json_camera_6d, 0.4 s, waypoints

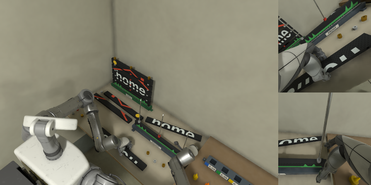R 293 384 1292, -23 42 88, 88 -29 37, 104, tips 9 -10 133, 26 112 135, 7 113 135, -11 44 71. L -95 407 1398, -4 73 68, -67 48 -57, 53, tips 13 -17 134, 25 -86 136, 6 -86 136, -11 -86 131. Base. Camera 1270, 4 -73 -68
{"right": {"position": [0.293, 0.384, 1.292], "rotation": [-0.415, -0.858, 0.302, 0.880, -0.294, 0.374], "gripper": 0.104, "thumb": [0.009, -0.010, 0.133], "index": [0.026, 0.112, 0.135], "middle": [0.007, 0.113, 0.135], "ring": [-0.011, 0.044, 0.071]}, "left": {"position": [-0.095, 0.407, 1.398], "rotation": [0.745, 0.476, -0.468, -0.666, 0.484, -0.568], "gripper": 0.053, "thumb": [0.013, -0.017, 0.134], "index": [0.025, -0.086, 0.136], "middle": [0.006, -0.086, 0.136], "ring": [-0.011, -0.086, 0.131]}, "base": [0.000, 0.000, 0.000]}

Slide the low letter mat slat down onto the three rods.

{"right": {"position": [0.293, 0.384, 1.292], "rotation": [-0.415, -0.858, 0.302, 0.880, -0.294, 0.374], "gripper": 0.104, "thumb": [0.009, -0.010, 0.132], "index": [0.026, 0.112, 0.135], "middle": [0.007, 0.113, 0.135], "ring": [-0.011, 0.043, 0.071]}, "left": {"position": [-0.095, 0.408, 1.400], "rotation": [0.745, 0.476, -0.468, -0.666, 0.484, -0.568], "gripper": 0.044, "thumb": [0.013, -0.018, 0.134], "index": [0.025, -0.077, 0.136], "middle": [0.006, -0.078, 0.136], "ring": [-0.011, -0.078, 0.131]}, "base": [0.000, 0.000, 0.000]}
